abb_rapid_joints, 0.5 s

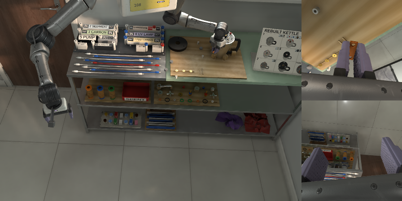R joints 33 62 -36 82 67 -87 8, 491 -539 365, 0 0 -100, 0 -100 0, 94. L joints -28 -8 57 112 18 -89 57, 60 478 167, 0 0 -100, 92 38 0, 12. Torso joints 694. Base. Camera 1278 -337 1456, -57 17 -80, 26 97 2
T_ROB_R: MoveAbsJ [33.0,62.3,-36.0,81.7,67.2,-87.1,8.2], vmax, fine, tool0;
T_ROB_R: g_MoveTo 94.0;
T_ROB_L: MoveAbsJ [-27.6,-8.3,56.5,111.9,18.5,-89.4,57.4], vmax, fine, tool0;
T_ROB_L: g_MoveTo 11.7;
Set_torso [694.2];
Set_base [0.0,0.0,0.0];

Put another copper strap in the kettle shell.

T_ROB_L: MoveAbsJ [-20.6,-0.8,76.3,109.5,20.6,-102.7,79.7], vmax, fine, tool0;
T_ROB_L: g_MoveTo 8.7;
Set_base [-0.1,-0.1,0.0];
